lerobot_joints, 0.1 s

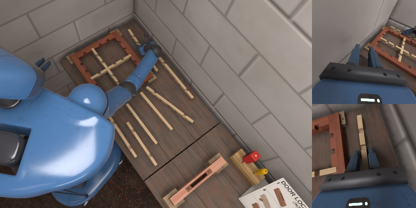R joints 20 35 50 43 -67 107, 714 -299 27, 53 47 -71, 67 -74 0, 28. L joints 5 -35 135 31 -37 147, 425 179 147, 90 -22 -36, -24 -97 0, 28. Torso joints 613. Base. Camera -199 -420 1482, 35 -3 -94, 16 -98 9
{"right_j1.pos": 20.1, "right_j2.pos": 34.6, "right_j3.pos": 50.4, "right_j4.pos": 42.7, "right_j5.pos": -66.9, "right_j6.pos": 107.1, "right_grip.pos": 30, "left_j1.pos": 5.3, "left_j2.pos": -34.5, "left_j3.pos": 134.9, "left_j4.pos": 30.8, "left_j5.pos": -36.8, "left_j6.pos": 147.5, "left_grip.pos": 30, "t1.pos": 613.0, "forward.pos": 0.0, "left.pos": 0.0, "turn_left.pos": 0.0}

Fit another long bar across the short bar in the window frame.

{"right_j1.pos": 20.1, "right_j2.pos": 34.6, "right_j3.pos": 50.4, "right_j4.pos": 42.7, "right_j5.pos": -66.9, "right_j6.pos": 107.2, "right_grip.pos": 0, "left_j1.pos": 5.3, "left_j2.pos": -34.5, "left_j3.pos": 134.9, "left_j4.pos": 30.8, "left_j5.pos": -36.8, "left_j6.pos": 147.5, "left_grip.pos": 30, "t1.pos": 613.0, "forward.pos": -0.1, "left.pos": 0.0, "turn_left.pos": 0.0}
